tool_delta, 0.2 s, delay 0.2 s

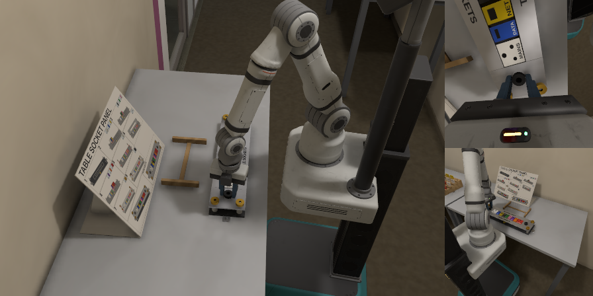R 35 1087 962, 0 100 0, 96 0 -28, 29. Base. Camera 1145, 1 68 73, 100 -1 0

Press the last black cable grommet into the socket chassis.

R500500495500500500510 B500500500
